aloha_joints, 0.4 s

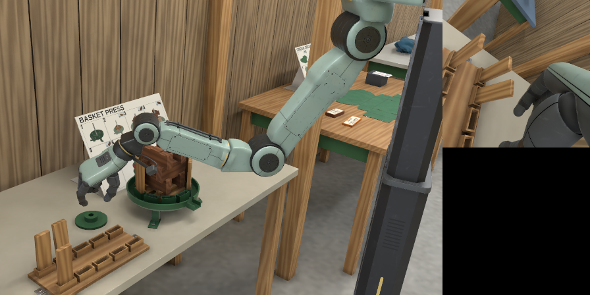R joints -30 26 84 -4 -69 -26, 676 328 190, 26 -23 -94, 65 76 -1, 26, tips 19 25 149, 20 88 150, 8 52 89, -13 48 80. Torso joints 749. Base. Camera -31 1373 930, 29 -86 -41, -93 -35 8
[-0.529, 0.450, 1.464, -0.071, -1.200, -0.456, 0.23, 0.019, 0.025, 0.149, 0.020, 0.088, 0.150, 0.008, 0.052, 0.089, -0.013, 0.048, 0.080, 0.749, 0.000, 0.000, 0.000]

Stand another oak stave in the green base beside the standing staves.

[-0.533, 0.621, 1.105, 0.156, -0.982, -0.864, 0.23, 0.020, 0.025, 0.149, 0.020, 0.088, 0.150, 0.008, 0.053, 0.089, -0.013, 0.048, 0.080, 0.748, 0.000, 0.000, 0.000]
